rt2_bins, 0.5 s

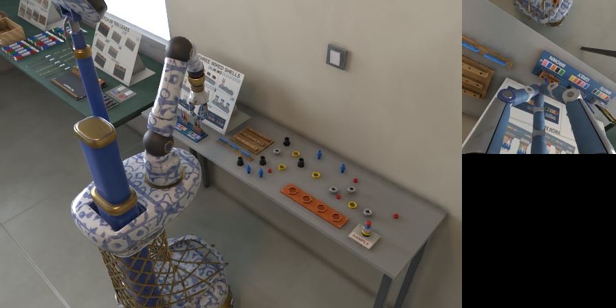R 427 188 894, 0 -1 -100, 1 100 -1, 1, tips 0 -8 146, 8 4 146, -8 4 146. Base. Camera -623 -1099 2099, 52 55 -66, 70 -72 -4

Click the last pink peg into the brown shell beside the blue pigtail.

0 128 134 101 128 128 128 255 128 128 128 128 128 128 128 128 128 128 128 128
